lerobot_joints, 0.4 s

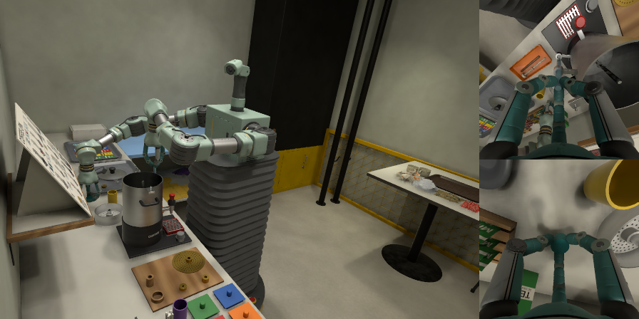R joints 74 37 -93 58 -119 86 95, 599 -346 813, 0 0 -100, 16 99 0, 23, tips 0 -18 146, 17 11 146, -17 10 146. L joints 90 1 -75 102 -136 132 131, 392 -75 1062, -1 0 -100, 20 98 0, 6, tips 0 9 146, 10 -6 146, -10 -6 146. Torso joints 398. Base. Camera 909 1035 1573, -63 -69 -35, -77 63 12
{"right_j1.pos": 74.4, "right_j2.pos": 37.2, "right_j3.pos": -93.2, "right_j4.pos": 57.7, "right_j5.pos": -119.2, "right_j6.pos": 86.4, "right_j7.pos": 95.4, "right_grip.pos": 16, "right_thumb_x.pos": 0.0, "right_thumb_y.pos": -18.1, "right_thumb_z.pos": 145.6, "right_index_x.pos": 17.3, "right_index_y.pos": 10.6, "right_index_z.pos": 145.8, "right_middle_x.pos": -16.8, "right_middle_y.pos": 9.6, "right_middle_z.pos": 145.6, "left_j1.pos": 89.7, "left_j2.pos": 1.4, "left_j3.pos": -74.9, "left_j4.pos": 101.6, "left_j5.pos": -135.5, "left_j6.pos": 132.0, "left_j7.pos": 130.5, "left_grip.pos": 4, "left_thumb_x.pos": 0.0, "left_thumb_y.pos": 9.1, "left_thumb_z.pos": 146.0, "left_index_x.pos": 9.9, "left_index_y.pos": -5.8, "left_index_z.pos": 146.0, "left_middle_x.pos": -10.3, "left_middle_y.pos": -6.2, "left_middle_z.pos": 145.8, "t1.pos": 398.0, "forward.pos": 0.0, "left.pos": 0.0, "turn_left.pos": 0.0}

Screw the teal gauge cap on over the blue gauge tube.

{"right_j1.pos": 74.4, "right_j2.pos": 37.2, "right_j3.pos": -93.2, "right_j4.pos": 57.7, "right_j5.pos": -119.2, "right_j6.pos": 86.4, "right_j7.pos": 95.4, "right_grip.pos": 5, "right_thumb_x.pos": 0.0, "right_thumb_y.pos": -3.8, "right_thumb_z.pos": 138.4, "right_index_x.pos": -2.1, "right_index_y.pos": -0.2, "right_index_z.pos": 134.8, "right_middle_x.pos": 0.8, "right_middle_y.pos": 0.1, "right_middle_z.pos": 136.4, "left_j1.pos": 87.2, "left_j2.pos": 1.8, "left_j3.pos": -76.3, "left_j4.pos": 102.6, "left_j5.pos": -137.1, "left_j6.pos": 130.3, "left_j7.pos": 131.6, "left_grip.pos": 1, "left_thumb_x.pos": 0.0, "left_thumb_y.pos": -4.6, "left_thumb_z.pos": 138.2, "left_index_x.pos": -11.0, "left_index_y.pos": 4.4, "left_index_z.pos": 132.0, "left_middle_x.pos": 9.7, "left_middle_y.pos": 4.0, "left_middle_z.pos": 132.8, "t1.pos": 398.0, "forward.pos": 0.0, "left.pos": -0.1, "turn_left.pos": 0.0}
